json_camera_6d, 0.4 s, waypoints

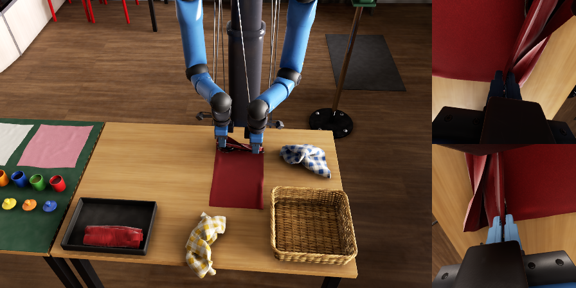R 26 -5 1539, 3 66 75, -10 75 -66, 8. L 159 21 1522, 4 65 76, 10 -76 64, 8. Base. Camera 1156, -3 -70 -72
{"right": {"position": [0.026, -0.005, 1.539], "rotation": [0.995, 0.051, -0.088, -0.097, 0.749, -0.655], "gripper": 0.008}, "left": {"position": [0.159, 0.021, 1.522], "rotation": [-0.994, -0.049, 0.095, 0.099, -0.761, 0.641], "gripper": 0.008}, "base": [0.000, 0.000, 0.000]}

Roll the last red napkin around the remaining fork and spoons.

{"right": {"position": [0.025, 0.005, 1.535], "rotation": [0.995, 0.049, -0.091, -0.096, 0.766, -0.635], "gripper": 0.008}, "left": {"position": [0.159, 0.032, 1.517], "rotation": [-0.994, -0.048, 0.097, 0.098, -0.778, 0.621], "gripper": 0.007}, "base": [0.000, 0.000, 0.000]}
